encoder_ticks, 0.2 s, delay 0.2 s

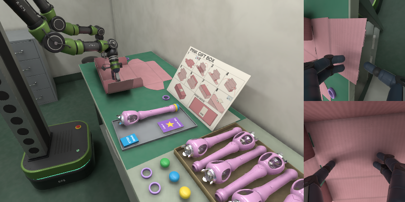R joints -27 18 60 -37 -94 -66, 515 -74 17, 1 0 -100, -9 100 0, 94, tips 0 -55 145, 12 60 146, -12 52 145. L joints 31 14 63 -7 -74 -114, 473 394 -2, 5 -54 -84, -8 83 -55, 39, tips 0 29 130, 12 -28 130, -12 -28 131. Torso joints 689. Base. Camera 414 -1163 628, 25 77 -58, 95 -30 0
1744,2253,2733,1631,977,1302,94,0,-55,145,12,60,146,-12,52,145,2402,2208,2766,1973,1203,752,39,0,29,130,12,-28,130,-12,-28,131,689,0,0,2048

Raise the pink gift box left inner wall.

1744,2258,2699,1630,999,1312,79,0,-51,146,12,57,147,-12,51,146,2384,2192,2797,1972,1185,768,39,0,29,130,12,-28,130,-12,-28,131,688,0,0,2048
